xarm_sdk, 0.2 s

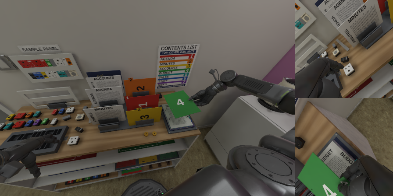R 372 -467 160, 24 92 -31, 7 -33 -94, 0, tips 15 41 123, 20 52 126, 4 50 124, -13 47 121, -27 49 109. L 359 267 144, 0 0 -100, -94 34 0, 96, tips 15 12 123, 21 -106 124, 4 -106 125, -13 -107 122, -28 -104 102. Base. Camera 74 -36 580, 67 -31 -67, -41 -91 1
right.set_servo_cartesian([372.0, -467.3, 159.6, -108.1, -8.6, -11.9])
right.set_gripper_position(0)
right.move_thumb(15.3, 40.8, 123.1)
right.move_index(20.4, 52.3, 125.7)
right.move_middle(3.5, 49.8, 124.2)
right.move_ring(-12.7, 47.0, 121.0)
right.move_little(-27.0, 48.7, 109.0)
left.set_servo_cartesian([359.0, 267.3, 143.6, -180.0, 0.0, -110.0])
left.set_gripper_position(850)
left.move_thumb(15.1, 12.0, 123.1)
left.move_index(21.1, -105.7, 124.2)
left.move_middle(4.0, -106.2, 125.3)
left.move_ring(-12.5, -106.9, 121.5)
left.move_little(-28.1, -104.4, 102.2)
base.move(0.0, 0.0, 0.0)

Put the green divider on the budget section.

right.set_servo_cartesian([373.9, -462.8, 134.3, -111.6, -9.9, -12.0])
right.move_thumb(17.8, 74.6, 103.3)
right.move_index(19.1, 28.2, 112.9)
right.move_middle(4.4, 43.7, 121.1)
right.move_ring(-11.9, 43.7, 119.3)
right.move_little(-27.0, 49.3, 109.0)
left.set_servo_cartesian([358.9, 267.3, 143.6, -180.0, 0.0, -110.0])
base.move(0.0, -0.1, 0.0)
